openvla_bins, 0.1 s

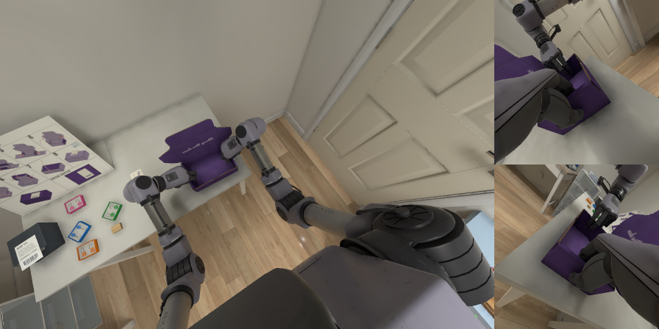R -77 -33 796, -12 26 96, -87 45 -23, 3, tips 15 39 123, 21 57 125, 5 57 125, -12 43 56, -28 40 51. L -260 72 757, 14 12 98, -85 52 6, 9, tips 14 -38 123, 22 -62 125, 5 -62 125, -12 -43 57, -28 -39 51. Base. Camera 1583, 0 -32 -95

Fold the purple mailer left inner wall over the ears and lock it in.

128 128 128 128 128 128 0 128 128 128 128 128 128 128 128 128 128 128 128 128 128 128 128 129 130 123 120 131 0 126 142 133 129 122 130 128 122 131 128 128 130 128 128 128 128 128 128
